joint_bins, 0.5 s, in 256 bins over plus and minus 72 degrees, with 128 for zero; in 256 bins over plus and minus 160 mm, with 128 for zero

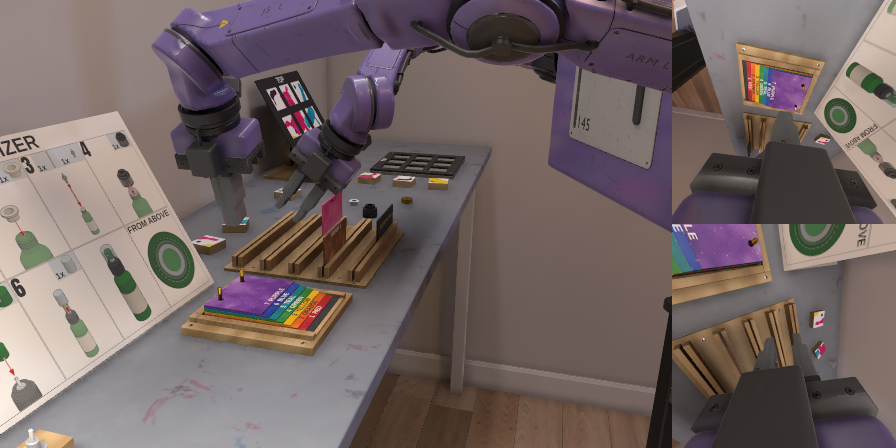R joints 106 54 61 125 -100 -92 41, 512 -234 972, 53 -25 -81, 73 -34 59, 25. L joints 109 -2 52 47 -6 -88 125, 594 -35 1028, -13 -27 -96, 91 -42 0, 0. Torso joints 790. Base. Camera 554 752 1273, -11 -94 -32, -99 11 -1

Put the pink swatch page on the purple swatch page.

139 156 127 119 175 121 83 68 128 128 128 128 128 128 128 0 128 128 128 128
